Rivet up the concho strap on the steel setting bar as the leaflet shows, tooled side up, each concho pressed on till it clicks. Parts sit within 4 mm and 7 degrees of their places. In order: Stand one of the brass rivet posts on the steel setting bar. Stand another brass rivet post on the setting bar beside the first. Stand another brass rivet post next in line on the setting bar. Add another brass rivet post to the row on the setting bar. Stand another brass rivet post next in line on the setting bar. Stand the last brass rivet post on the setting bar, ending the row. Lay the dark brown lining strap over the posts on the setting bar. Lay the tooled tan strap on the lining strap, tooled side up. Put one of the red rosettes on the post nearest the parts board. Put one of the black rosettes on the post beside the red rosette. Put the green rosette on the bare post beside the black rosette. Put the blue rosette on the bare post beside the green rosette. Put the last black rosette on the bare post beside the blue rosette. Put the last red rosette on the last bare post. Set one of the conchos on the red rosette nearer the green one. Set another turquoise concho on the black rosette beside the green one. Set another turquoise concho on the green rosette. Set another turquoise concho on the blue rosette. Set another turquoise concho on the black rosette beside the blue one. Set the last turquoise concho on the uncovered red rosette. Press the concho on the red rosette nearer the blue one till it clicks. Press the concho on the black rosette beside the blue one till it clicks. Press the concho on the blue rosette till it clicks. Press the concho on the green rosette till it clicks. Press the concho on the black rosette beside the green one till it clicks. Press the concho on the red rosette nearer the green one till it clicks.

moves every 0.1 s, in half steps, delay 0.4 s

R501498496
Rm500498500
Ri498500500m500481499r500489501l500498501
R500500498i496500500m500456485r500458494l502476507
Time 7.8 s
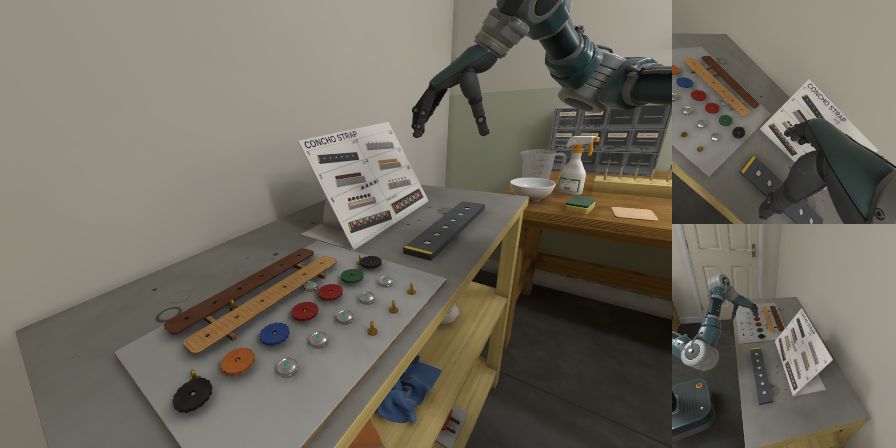C521 R551518401501600499413501550096t515488623i521606624m504606625r487607622l472604602e635503430

Ri495500500m502446462r502437467l506446496
Rm502460457r503451448l507440468
Ri498500500m502484470l505463455
Rl501490466
Rm500499494l500500486
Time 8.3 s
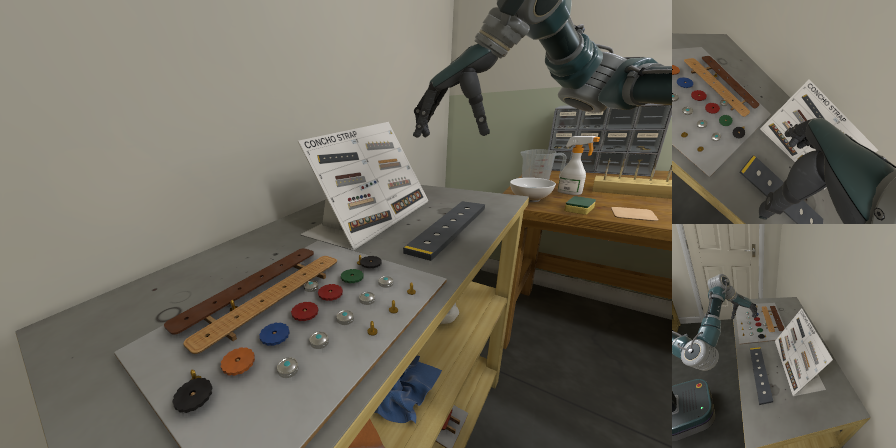C521 R551518401501600499413501550091t515488623i519605624m504582622r487588622l472597606e635503430

Ri500499500m500500496r500501495l500501494
R501498496t500506501i500494501
R501496496t500511501i500489501
Rt500512501i500486501r500500499
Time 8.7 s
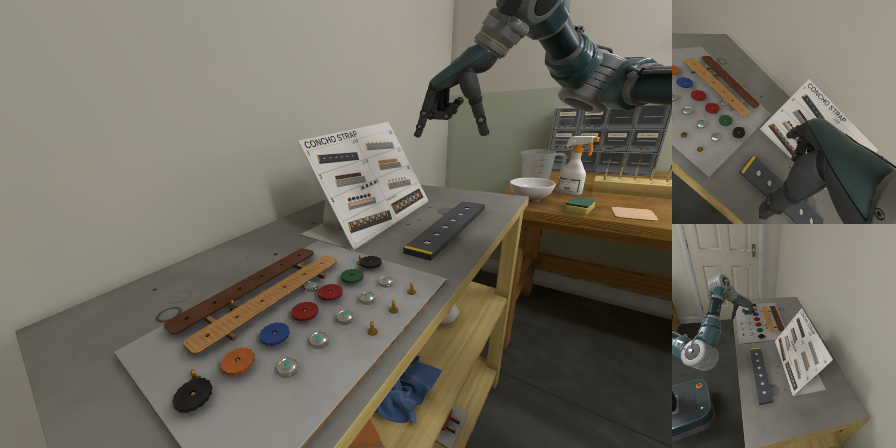C521 R551518401501600499413501550072t515488623i515605624m506544579r490540571l479538566e635503430

Rt500513500i500486500
Rt500512500i500487500
Rt500513500i500487500
Rt500513500i500488500
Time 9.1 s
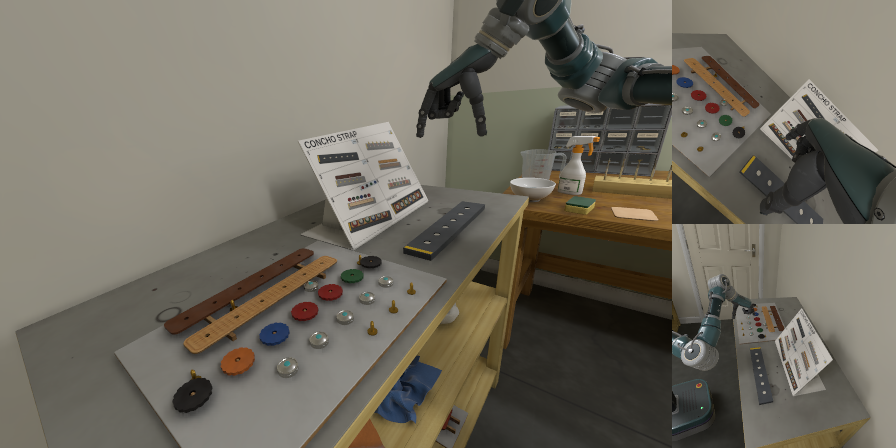C521 R551518401501600499413501550062t515494624i515598625m506544575r490541566l479539560e635503430

Rt500511500i500488500
R501498496t500509500i500488500
R501496494t500509500i500490500
Rt500509500i500495500
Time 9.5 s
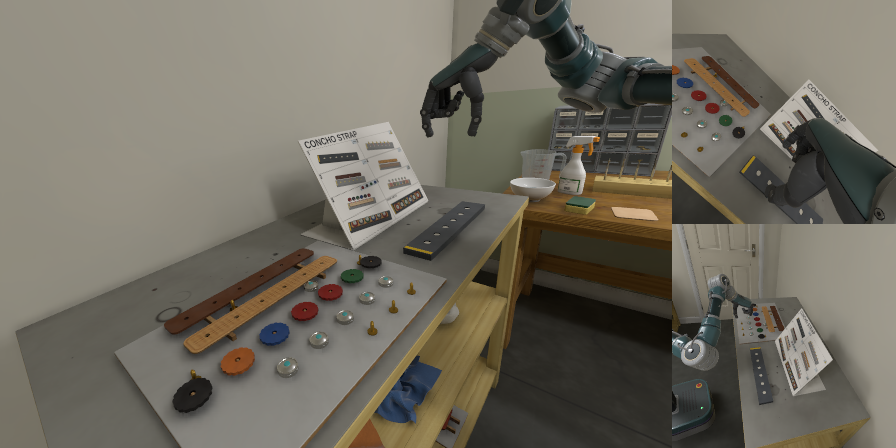C521 R551518401501600499413501550037t515510624i515580625m506544575r490540566l479539560e635503430

Rt500503499i500495499
Rt501517495i502481494m500500497r500500498l500501498
Rt500503500i500499500m500500499r499500500l501500500
Rm500500501r500500501
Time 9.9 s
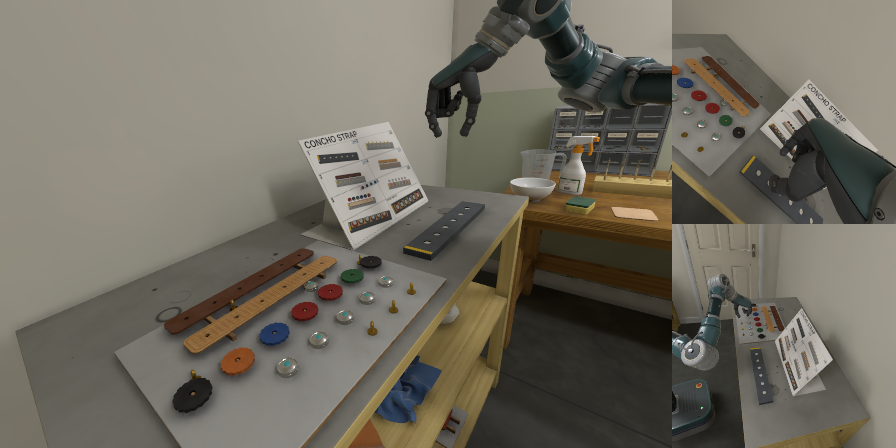C521 R551518401501600499413501550017t515523624i516566625m506544575r490540566l479539560e635503430

Rt500501500i500501500m500500501r500500501 B501502500
Rt500499501i499504501m500500501 B504509501
B508520501
B513533502
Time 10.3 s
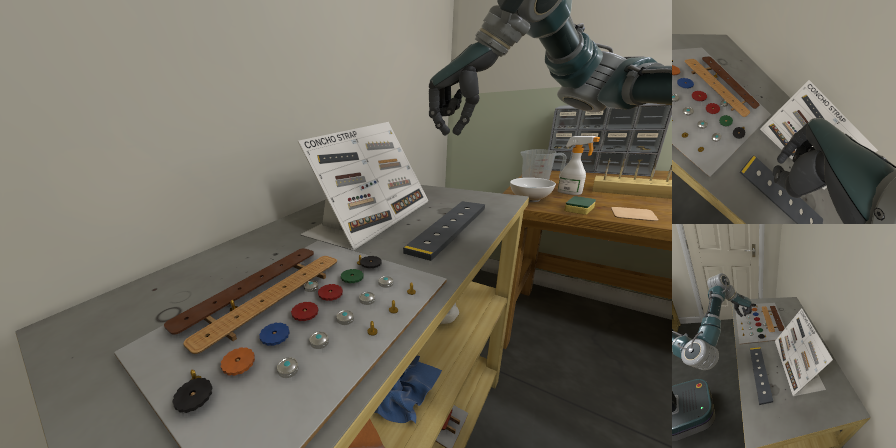C521 R551518401501600499413501550000t516535622i517553623m506544573r490540565l479539559e635503430

B517544503
B521552505
B523558505
B524561504
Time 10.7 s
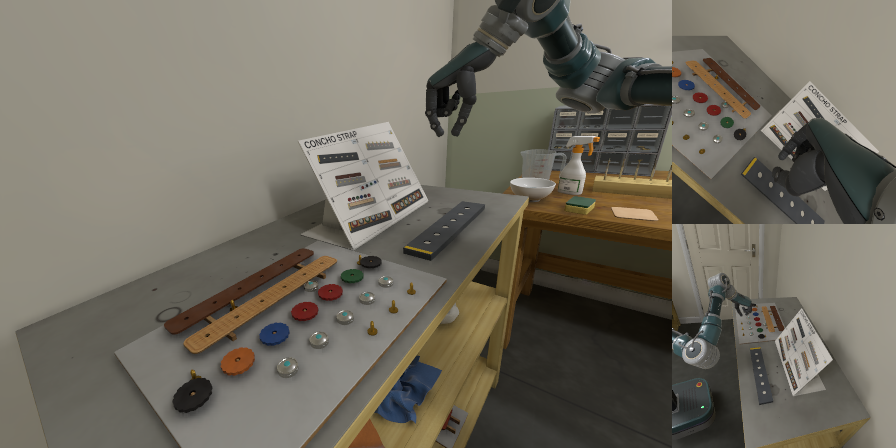C521 R548518399500600499413501550005t515532624i516561625m506544575r490540566l479539560e632503428

B524561504
B523558504
B521553504
B518546503
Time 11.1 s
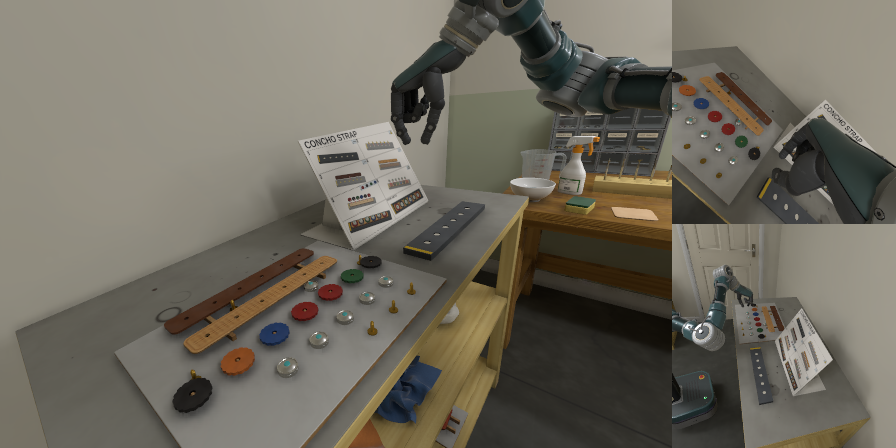C521 R529518383501600499413501549007t515531625i515562625m506544575r490540566l479539560e612503414

B514536503
B510525502
B505513501
hold
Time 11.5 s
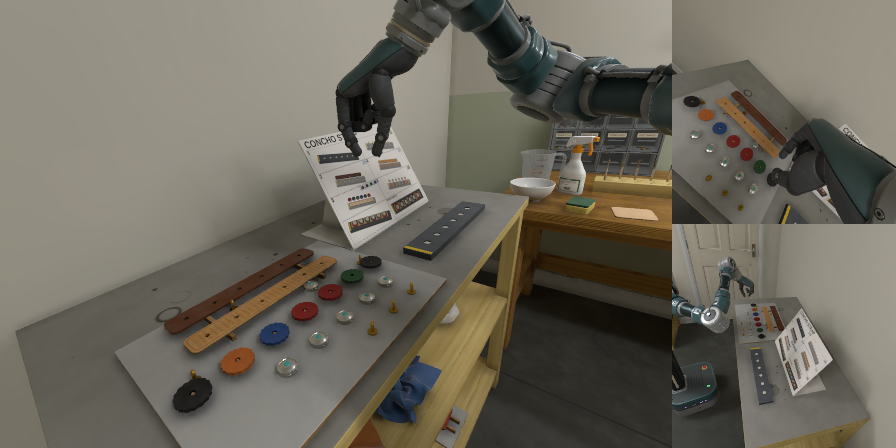C521 R507518365501600499412501548007t515531625i515562625m506544575r490540566l479539560e591503397

hold
hold
hold
hold
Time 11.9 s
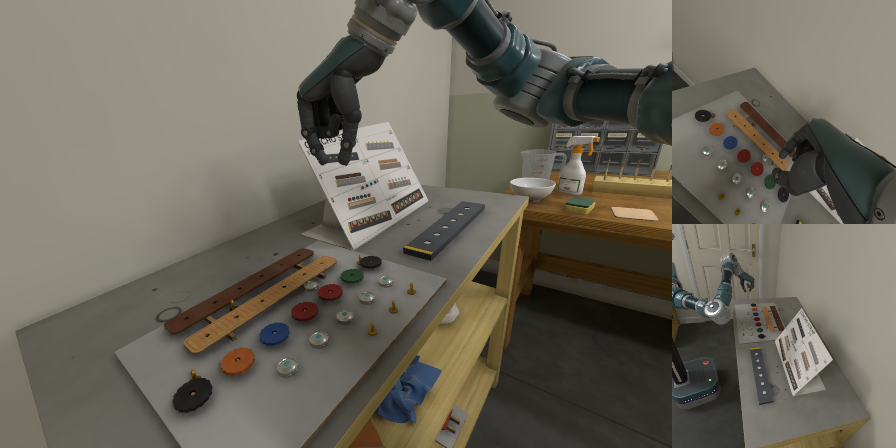C521 R497518356501600499412501547007t515531625i515562625m506544575r490540566l479539560e581503389

hold
hold
hold
R501500496
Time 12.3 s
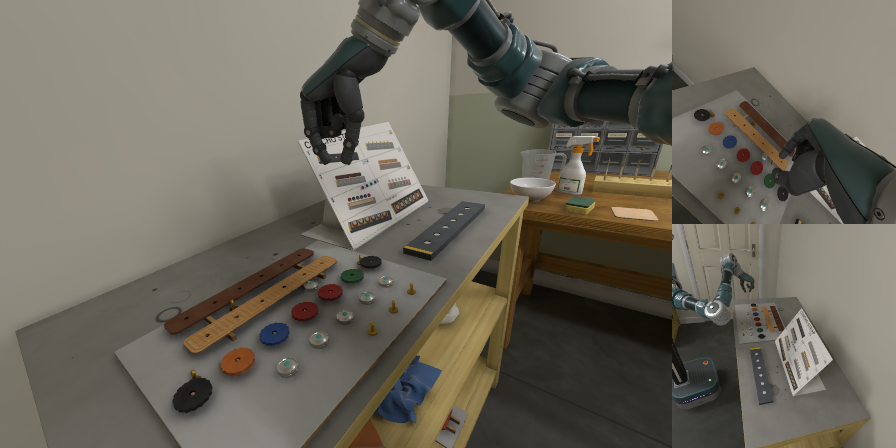C521 R498518357501600499412501547007t515531625i515562625m506544575r490540566l479539560e581503389

R499512496500502500500
R499538496502506498500
R502574498504512497500
R507604493504516497500
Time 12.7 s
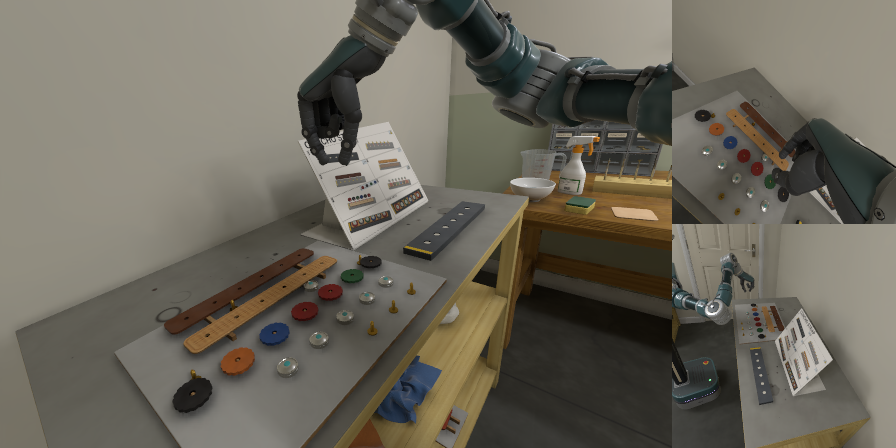C521 R498518357501600499412501547007t515531625i515562625m506544575r490540566l479539560e581503389

R516620486502518498500e512562500
R523624477502518500500e512568498
R530618470500516502500e522562499
R534600467501512504500e524552497
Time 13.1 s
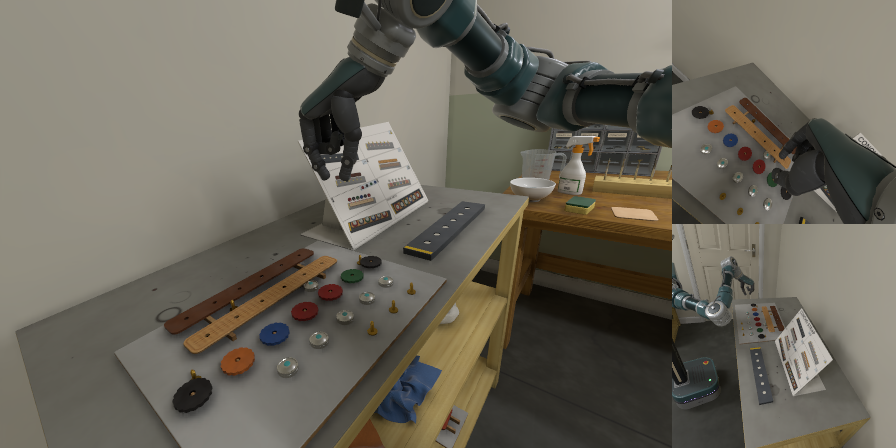C521 R497526357502600500414502551007t515531625i515562625m506544575r490540566l479539560e581506389

R532576469499508504500
R521548475498504502500
R510522487
R503506494
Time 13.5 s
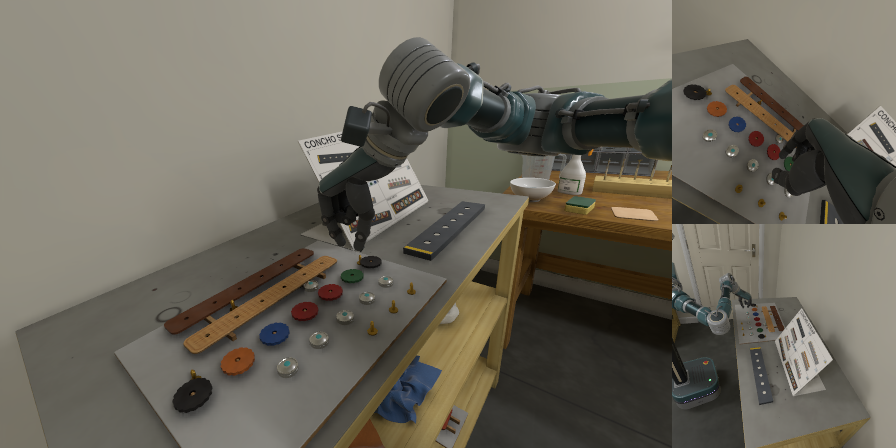C521 R502551353502600501421501561007t515531625i515562625m506544575r490540566l479539560e584518389

hold
hold
R502500498
R502510498
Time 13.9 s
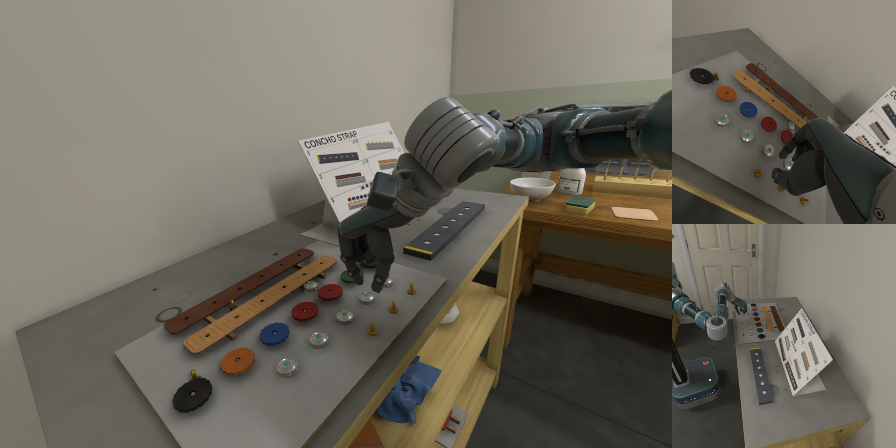C521 R507563348501600500424500564007t515531625i515562625m506544575r490540566l479539560e586524388

R502524498
R502542498
R504554497
R504556497
R504552497
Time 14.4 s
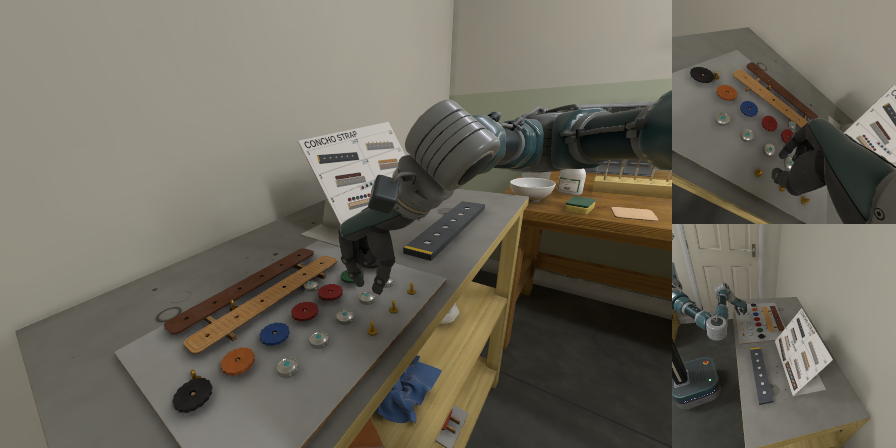C521 R507564348501600500423501564007t515531625i515562625m506544575r490540566l479539560e587525388

R502542498
R502530498
R502516498
R502510498
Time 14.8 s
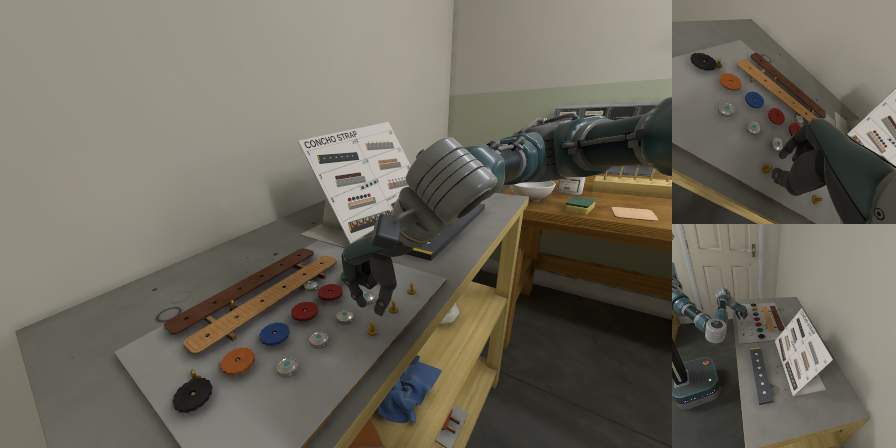C521 R507574348501600500423501564007t515531625i515562625m506544575r490540566l479539560e589529387

R500504498
R500502498
hold
hold
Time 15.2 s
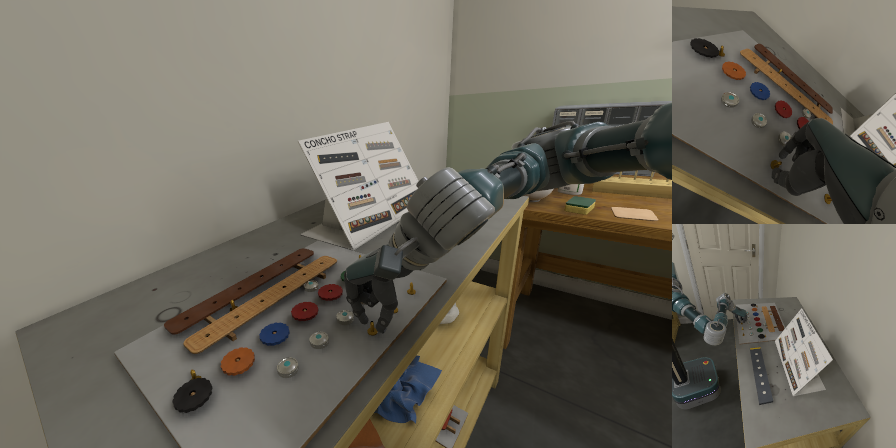C521 R508581348501600500423501564007t515531625i515562625m506544575r490540566l479539560e590532386

hold
Rt500506500i501495500
hold
Rt500506500i501495500
Rt500504499i500497499m500500499r500500499
Rt500506498i500494498m500500497r500500497l500500498
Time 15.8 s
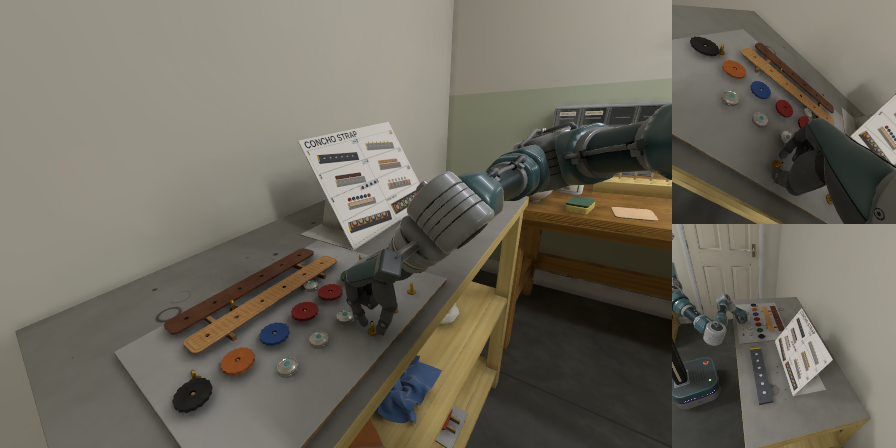C521 R508582349501600500423501564007t515531625i515562625m506544575r490540566l479539560e590532386

Rl500500497
Ri501495499m500500497r500500497
Rm500500497r500500497l501500497
Rm500500497r500500497
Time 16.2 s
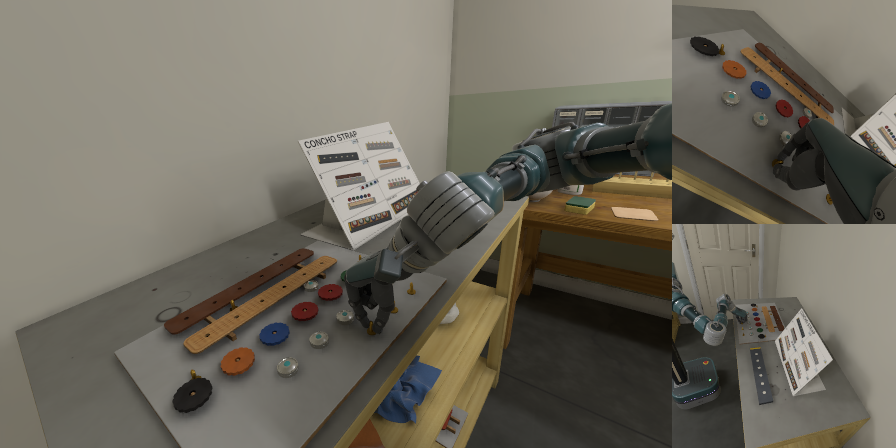C521 R508582349501600500423501564000t515538625i516557625m506544574r490540566l479539560e590532386

Rm500500497l500501498
hold
R502494498m500500498r500501499l500501499
R502488498
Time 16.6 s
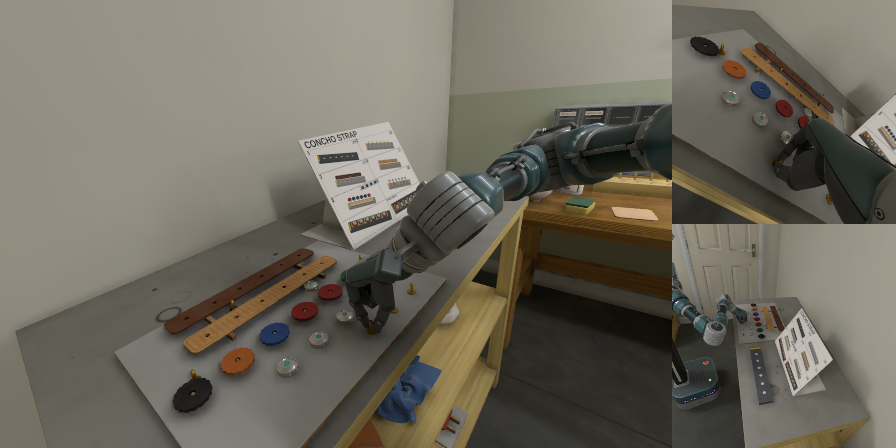C521 R508582349501600500423501564000t515539624i516556625m506544571r490540562l479539556e590532386

R500480498
R499472496m500500499r499501499
R502460500
R509450509
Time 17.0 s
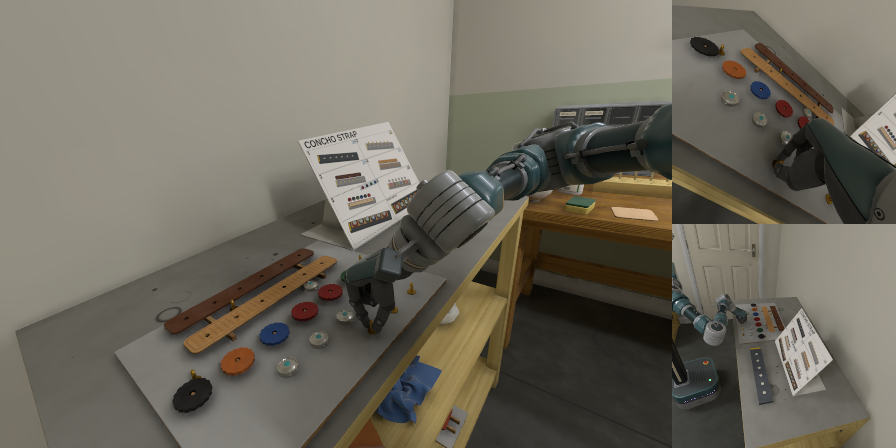C521 R508581349501600500423501564000t515538624i516556625m506544567r490541560l479540554e590532386

R518450530498500498500e540456511
R534464558496500497500
R545478581495500495500
R550490588495500495500
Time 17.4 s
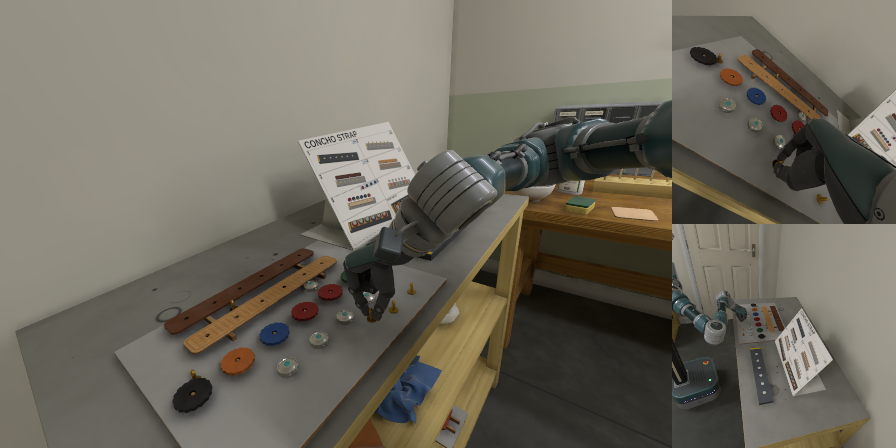C521 R508575349501600500423501564000t515538624i516556625m506544566r490541559l479540554e590530387

R548498588495500495500
R546500589495500495500
R548500588495502495500
R548498588495502495500
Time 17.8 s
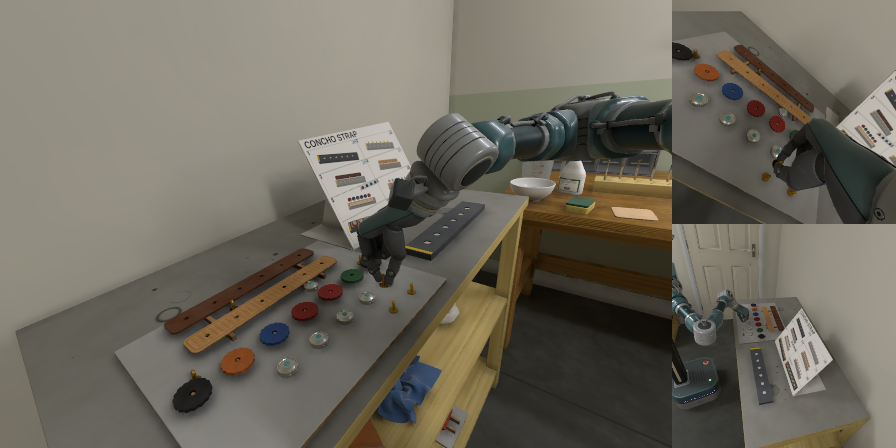C521 R515568362504600497423504564000t515538624i516556625m506544566r490541559l479540554e603521388

R548498588497500496500
R548498588497500496500
R550500588495500495500
R548500588495500495500
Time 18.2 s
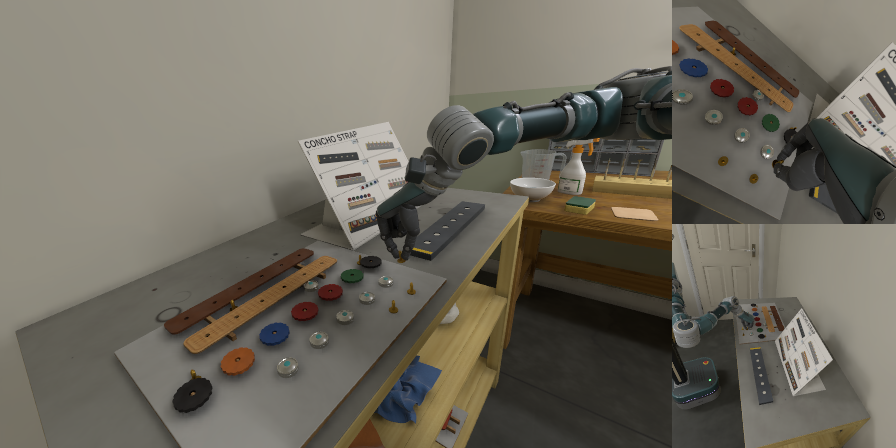C521 R526568381508599494424510564000t515538624i516556625m506544566r490541559l479540554e621513384

R548502588497500496500
R548506586
R542518575500502498500
R531532552
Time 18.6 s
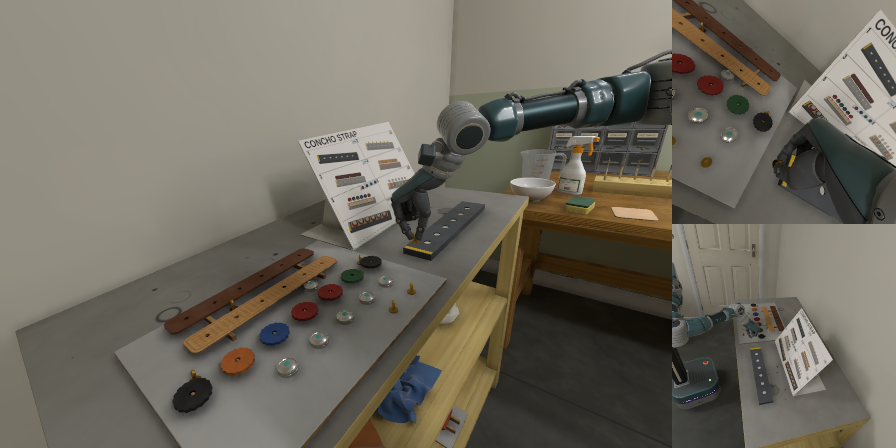C521 R537568400511599490424515564000t515538624i516556625m506544566r490541559l479540554e631507380

R516538528
R505534509
R502526500
R501516496
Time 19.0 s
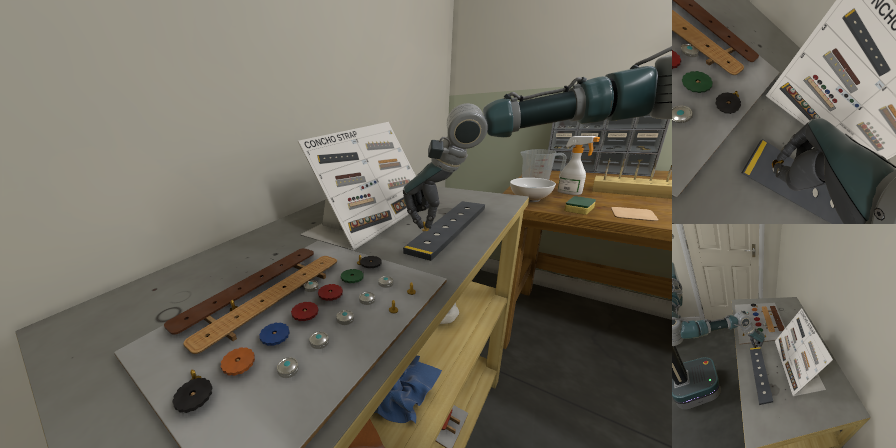C521 R546571418513598489425517564000t515538624i516556625m506544566r490541559l479540554e635505378

R499508496
R499504496
hold
hold
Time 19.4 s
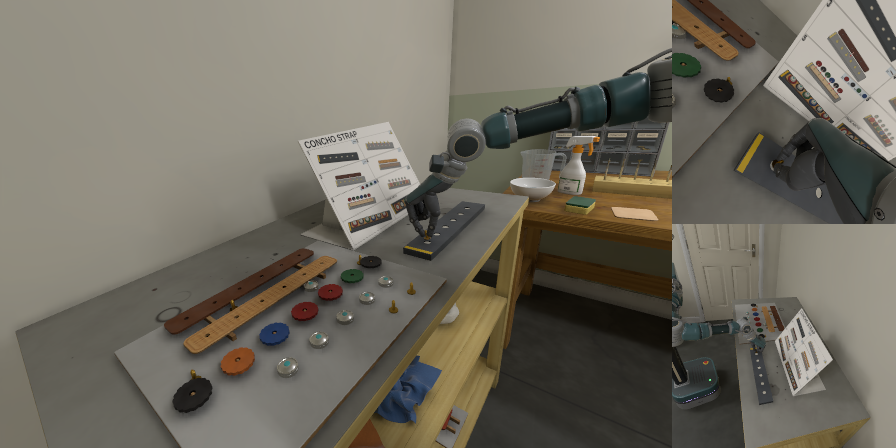C521 R547578420513598489425517564000t515538624i516556625m506544566r490541559l479540554e634505379

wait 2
R502498498500498500500
R504498499
hold
R502498500502500500500
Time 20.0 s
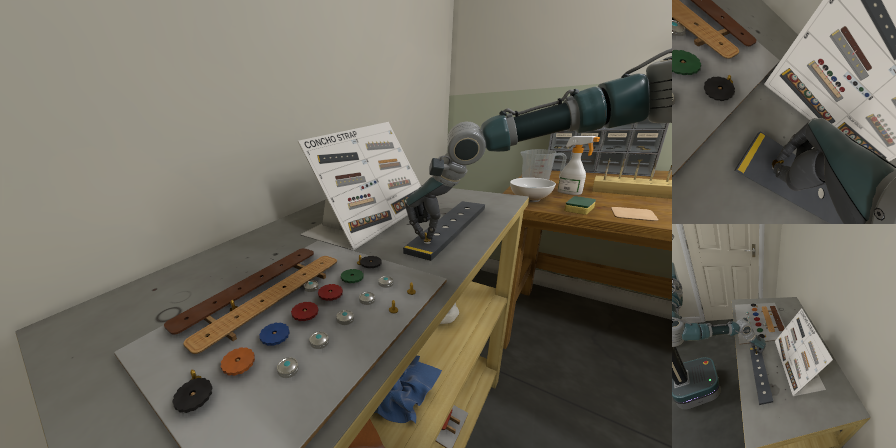C521 R547579420513599489425517564000t515538624i516556625m506544566r490541559l479540554e634505379

hold
hold
R501498496
hold
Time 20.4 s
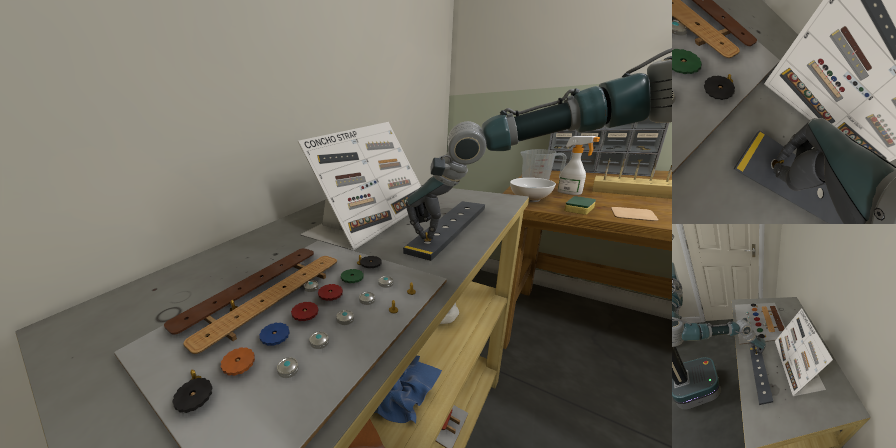C521 R548579420513599489425517563000t515538624i516556625m506544566r490541559l479540554e634505379

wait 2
R502500498
R501502496
R501502496
R501502496
R500502498
hold
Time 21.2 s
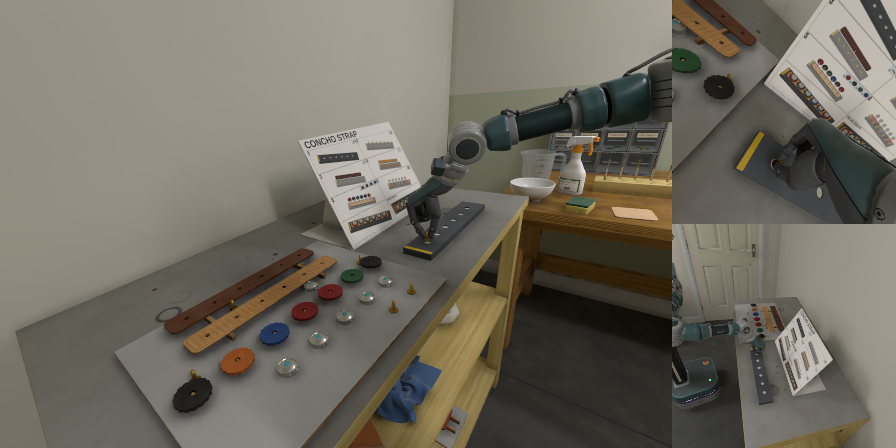C521 R548579420513599490425517563000t515538624i516556625m506544566r490541559l479540554e634505379

R496500501t501504499
hold
R498500498
hold
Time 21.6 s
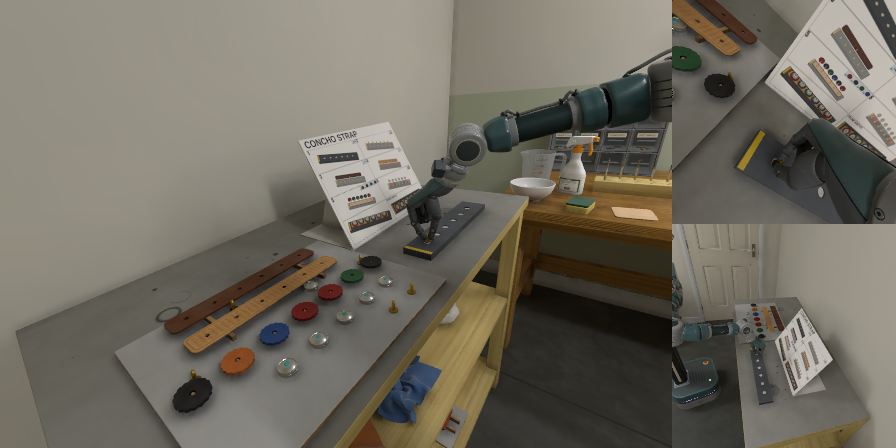C521 R548579420513599490425517563000t515538624i516556625m506544566r490541559l479540554e634505379

hold
Rt500504499
Rt500501500i500499500
Rt500499500i500501500
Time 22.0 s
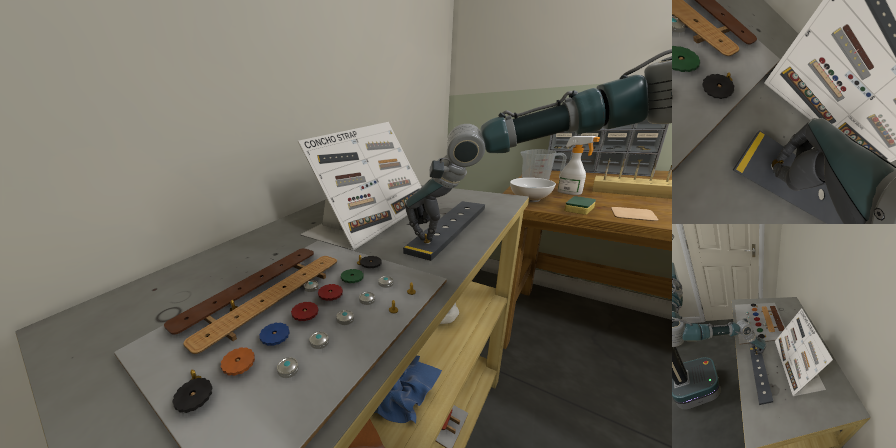C521 R547580421513599490425517563000t516538624i516556625m506544566r490541559l479540554e633506379

Rt500499500i500501500
Rt500498500i500502500
Rt500497500i499503500
Rt500495500i499505500m500500501r500500501l500500501
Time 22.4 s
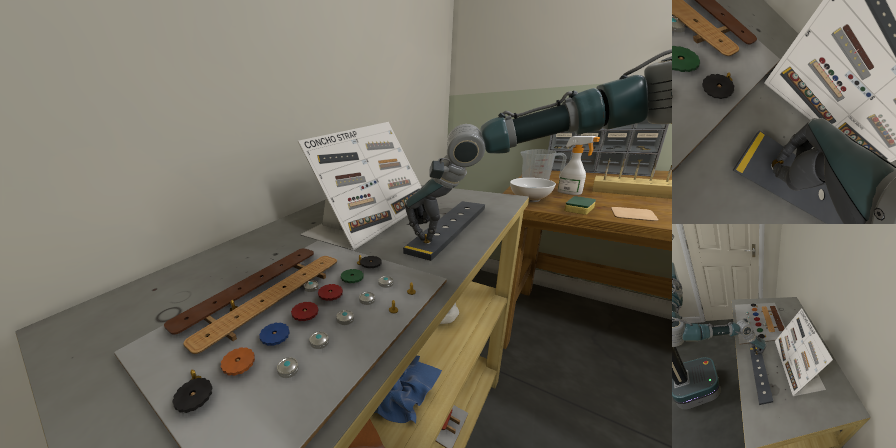C521 R547580421513599490425517563000t515538624i516556625m506544566r490541559l479540554e633506379

Rm500499503r500499503l500500502
Rm500499504r500499505l500500503
Ri500502500m500499504r500499505
Rt500499500m500499503r500500502l500500502
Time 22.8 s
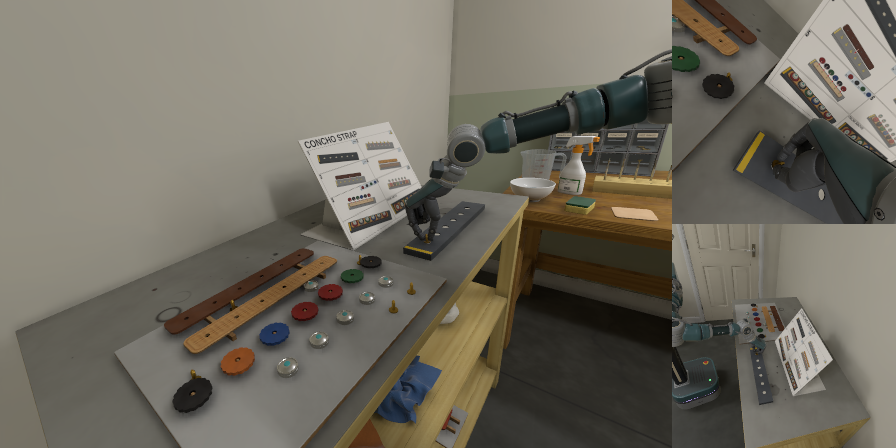C521 R547580421513599490425517563001t515536624i516558625m506544566r490541559l479540554e633506379

R503492496m500500502r500500502l500500502
R505482493m500500502
R505468493
R501460492m500501502l501499501
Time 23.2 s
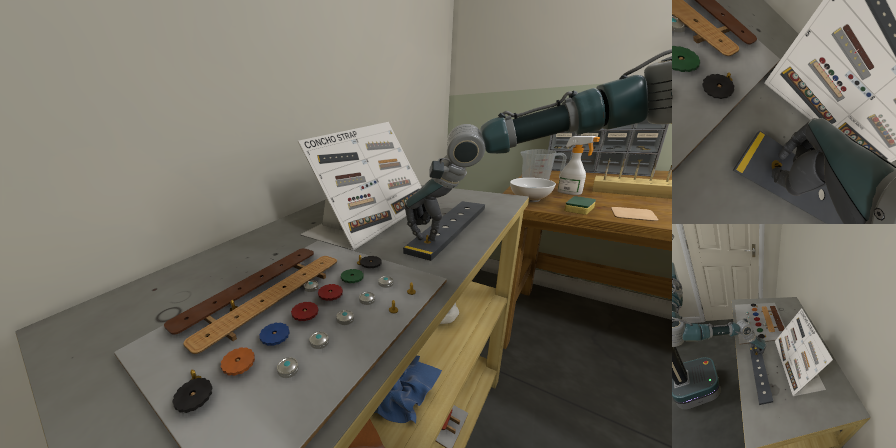C521 R547580421513599490425517563006t515532624i516562625m506543570r490540564l478540557e633506379

R490454471502500502500e511498494
R480456444503500506500e513500492
R471468417505500507500
R463484402507500509500
